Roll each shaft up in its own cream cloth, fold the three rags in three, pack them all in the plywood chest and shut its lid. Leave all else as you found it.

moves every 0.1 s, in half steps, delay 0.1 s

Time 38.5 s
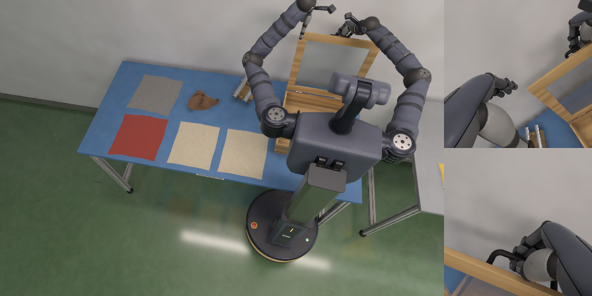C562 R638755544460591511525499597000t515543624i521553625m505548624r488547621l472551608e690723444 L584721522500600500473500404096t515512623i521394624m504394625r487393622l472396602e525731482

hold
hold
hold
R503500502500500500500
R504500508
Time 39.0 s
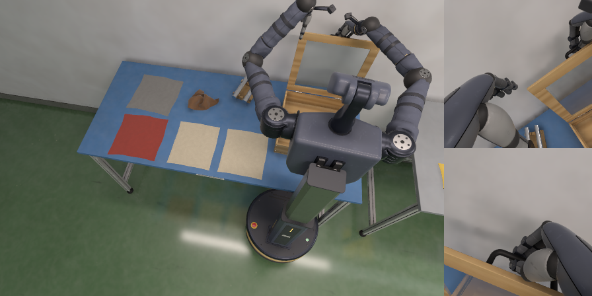C562 R638755543460591510525500597000t515544624i521553625m505548624r488547621l472551608e689723444 L584721522500600500473500404096t515512623i521394624m504394625r487393622l472396602e525731482

R504502511502500501500t503521491
R504502511
R504502511502500501500
R506502512
R506504512502500501500
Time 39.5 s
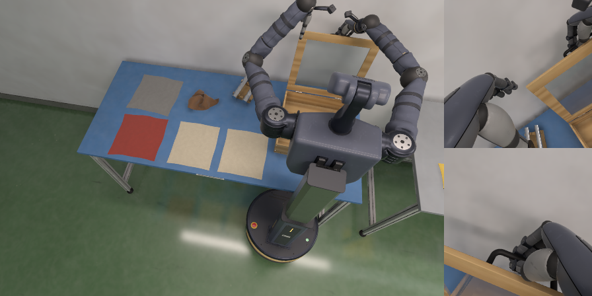C562 R639755546460591508524502597000t515544624i521553626m505548624r488547621l472551608e686724445 L584721522500600500473500404096t515512623i521394624m504394625r487393622l472396602e525731482

R506504512
R504504511
R504504511
R506504512
R505506514
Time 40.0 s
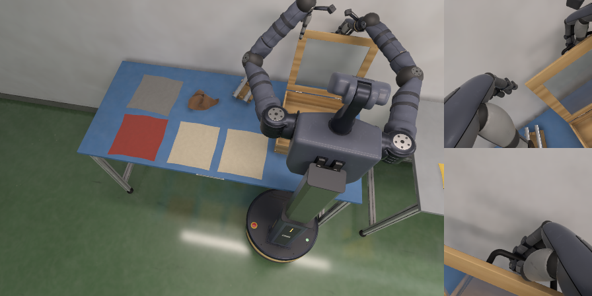C562 R640756549460591507524503597000t515543624i521553625m505548624r488547621l472551608e683724447 L584721522500600500473500404096t515512623i521394624m504394625r487393622l472396602e525731482

R505506514
R506506512
R506508512
R505508514
R501500498502500501500
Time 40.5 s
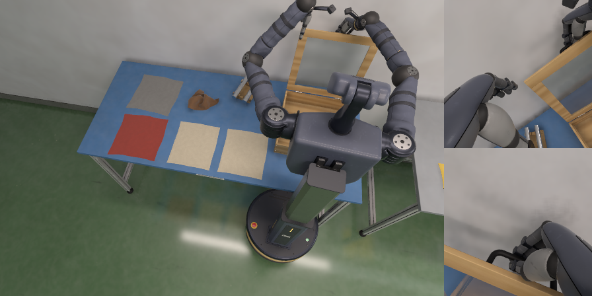C562 R640757552459591506524504597000t515542625i521552625m505547624r488547621l472551608e679725449 L584721522500600500473500404096t515512623i521394624m504394625r487393622l472396602e525731482

R501500493504500501500
R501500498
hold
hold
hold
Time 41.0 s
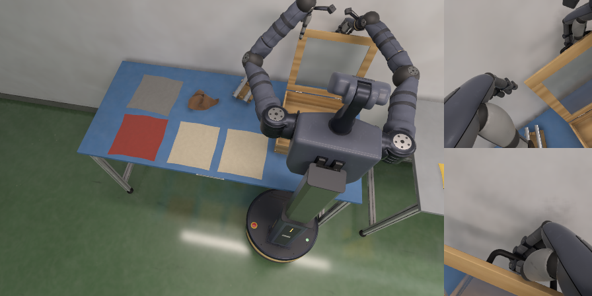C562 R640756550459591506524504597000t515543625i521553625m505547624r488547621l472551608e680724448 L584721522500600500473500404096t515512623i521394624m504394625r487393622l472396602e525731482

R502504504507502501500t501516494i500492497m500498499
Rt500505498i500498499m500499499
R502504504t500499500i500501500m500501500r500501500l500501500
Rt500498500i499502500m500503500r500503500l500503500
Rt500498499i500504500m500504500r500504500l500504500
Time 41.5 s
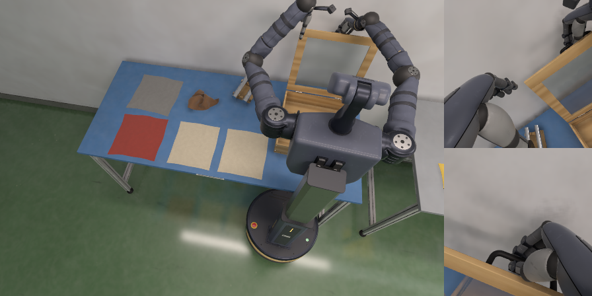C562 R640756551459591508525503597000t515539625i521554625m505548624r488548620l472552608e680724448 L584721522500600500473500404096t515512623i521394624m504394625r487393622l472396602e525731482

Rt500498499i500505500m500506500r500506500l499506500
Rt500490499i500511500m500513501r500511500l499512501
Rt500491498i500508500m500512501
Rt499492498m500509501r500510501l500508501
Rl501504500
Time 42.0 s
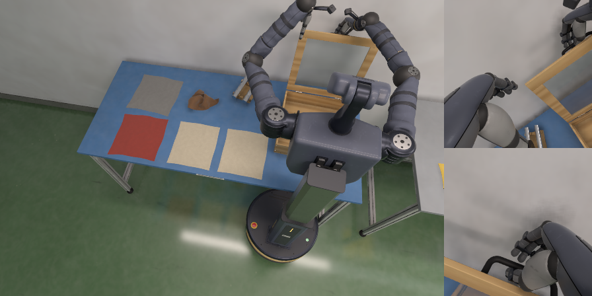C562 R640756551459591509525502597022t516527624i521564625m504562625r488561621l472565609e681725448 L584721522500600500473500404096t515512623i521394624m504394625r487393622l472396602e525731482

Rt498499499
R503500500t498501499m500501500
R507486498t498502499r500501500
R514470495t499503500
R516462495
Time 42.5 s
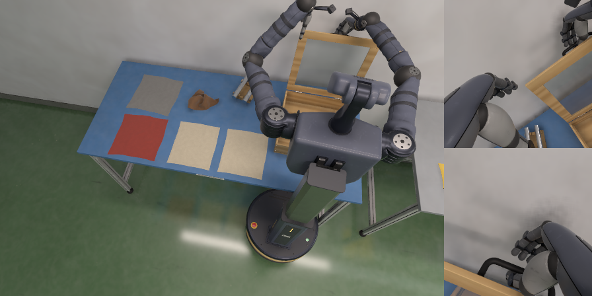C562 R642754551459591509525502597025t514524623i521564625m504564625r488565621l473567609e682724447 L584721522500600500473500404096t515512623i521394624m504394625r487393622l472396602e525731482

R516460495t500505500
R517460491500500500500t501507500
R514464488
R511466486t501501501
R509466485
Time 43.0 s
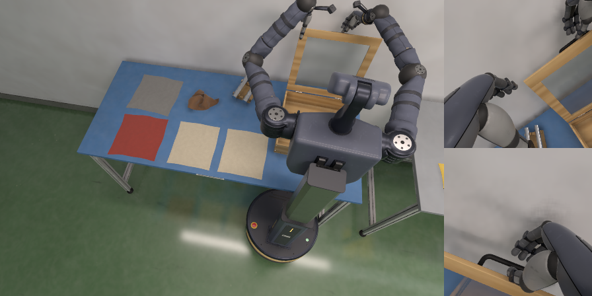C562 R646744549459591509525501597018t515531624i521564625m504564625r488565621l473567609e684719446 L585721522500600500473500404096t515512623i521394624m504394625r487393622l472396602e525731482

R512466484t500498500
R511468486t500499500
R506480489
R501494496
hold
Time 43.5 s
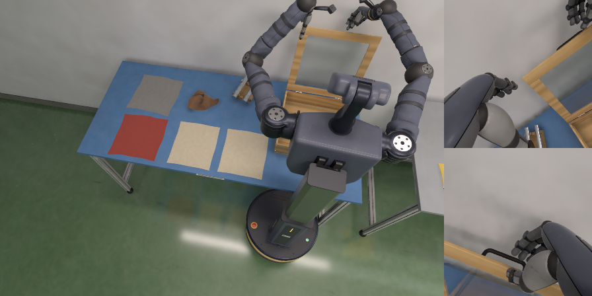C562 R648738546459591509525501597020t515529624i521564625m504564625r488565621l473567609e687716444 L585721522500600500473500404096t515512623i521394624m504394625r487393622l472396602e525731482

hold
hold
hold
B498500500
B491500500
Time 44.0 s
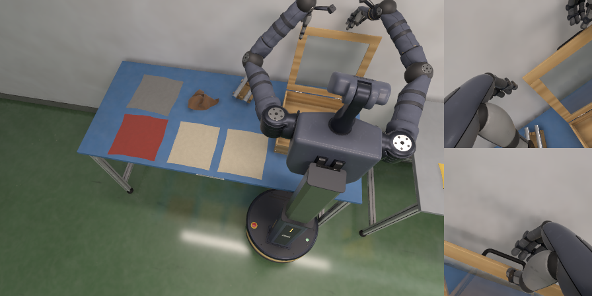C562 R648738546459591509525501597020t515530624i521564625m504564625r488565621l473567609e686716444 L584721522500600500473500404096t515512623i521394624m504394625r487393622l472396602e525731482

B481500500
B471500501
B462500501
B454500501
R497492488 B447500501
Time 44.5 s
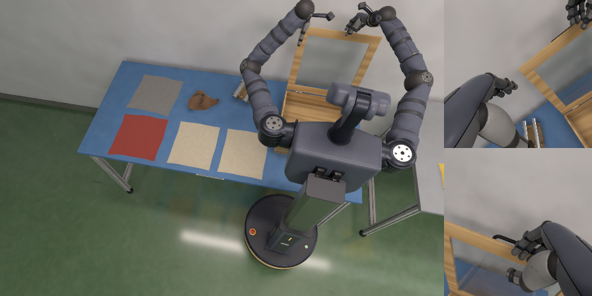C562 R643738530459591509524502597020t515530624i521564625m504564625r488565621l473567609e682716427 L580721506500600500473500404096t515512623i521394624m504394625r487393622l472396602e520731465

B441500502
B437500502
B434500502
B433500502
B433500502
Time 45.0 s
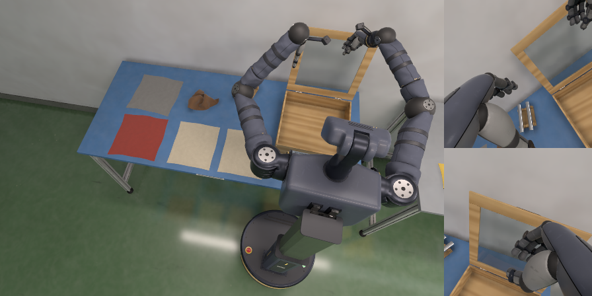C562 R633738497459591509524501597020t515530624i521564625m504564625r488565621l473567609e672716394 L569721472500600500474500404096t515512623i521394624m504394625r487393622l472396602e511731431

B434500501
B437500501
B442500501
B448500502
B455500501
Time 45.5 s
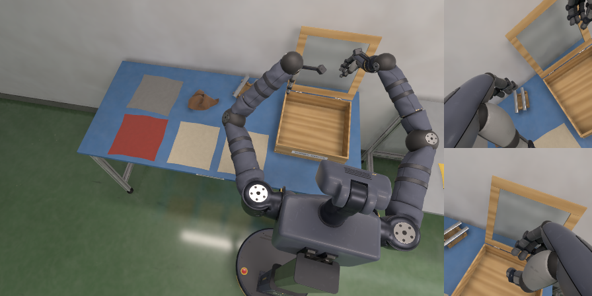C562 R623737464459591509523501597020t515530624i521564625m504564625r488565621l473567609e663716363 L560721439500600500474500403096t515512623i521394624m504394625r487393622l472396602e501731399

B463500501
B472500501
B482500501
B491500500
hold
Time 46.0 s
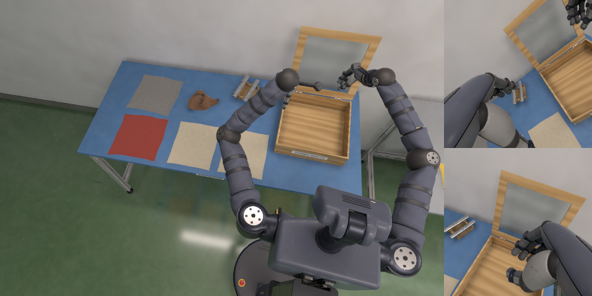C562 R619737451459591509523501597020t515530624i521564625m504564625r488565621l473567609e659716350 L556721425500600500474500403096t515512623i521394624m504394625r487393622l472396602e497731386

hold
hold
hold
hold
hold
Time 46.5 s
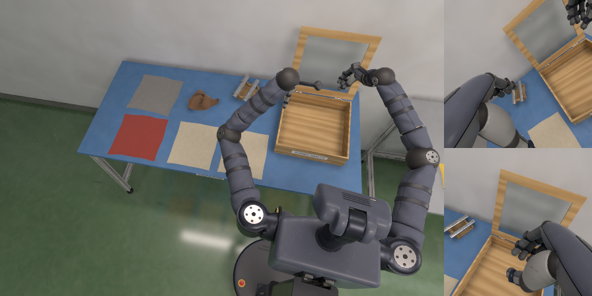C562 R619738452459591508523501597020t515530624i521564625m504564625r488565621l473567609e659716350 L556721426500600500474500403096t515512623i521394624m504394625r487393622l472396602e498731386

hold
hold
hold
R500504500 L500504500
R500510497e500512500 L500510497e500512500
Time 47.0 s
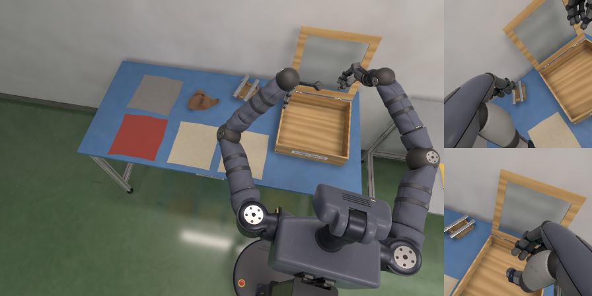C562 R619738452459591508523501597020t515530624i521564625m504564625r488565621l473567609e660716350 L556722427500600500474500403096t515512623i521394624m504394625r487393622l472396602e498731386

R500520497e500522500 L500520497e500522500
R500528500e500530500 L500528500e500530500
R500538503e500534500 L500538503e498536499
R502548501e503542500 L502548501e497544500
R500548500e503544500 L500548500e498546499
